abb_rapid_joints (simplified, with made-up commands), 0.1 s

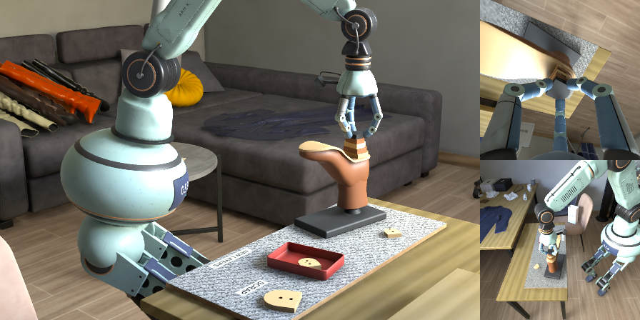R joints 11 20 95 2 54 -58, 481 -96 232, 0 -1 -100, 69 72 -1, 28, tips 0 -21 145, 17 10 145, -21 13 146. Torso joints 150. Base. Camera 446 -1724 636, -14 95 -28, 99 14 -1
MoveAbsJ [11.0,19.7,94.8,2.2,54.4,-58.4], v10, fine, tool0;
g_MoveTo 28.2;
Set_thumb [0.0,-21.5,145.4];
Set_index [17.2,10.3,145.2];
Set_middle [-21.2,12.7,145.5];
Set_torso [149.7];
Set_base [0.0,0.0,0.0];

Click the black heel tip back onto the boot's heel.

MoveAbsJ [11.1,19.6,94.7,2.3,54.9,-58.4], v20, fine, tool0;
g_MoveTo 13.5;
Set_thumb [0.0,2.9,132.3];
Set_index [-12.6,-7.5,124.2];
Set_middle [9.9,-6.2,124.7];
Set_base [-0.1,0.0,0.0];
